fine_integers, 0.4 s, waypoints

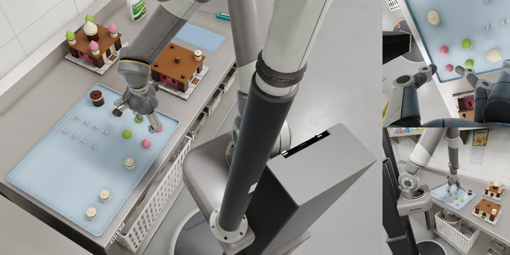R 404 176 121, 0 -1 -100, 97 22 0, 43, tips 0 -34 176, 30 124 157, 0 32 178, -30 124 157. Base. Camera -227 360 1031, 49 -28 -83, -49 -87 1
40376,17574,12134,19538,24527,-30,4286,0,-3420,17577,3034,12423,15732,0,3197,17811,-3034,12437,15735,0,0,0

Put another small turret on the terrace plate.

33793,27854,6486,18716,25188,55,4213,0,-3347,17568,3034,12426,15728,0,3175,17811,-3034,12427,15709,-11,-2,5
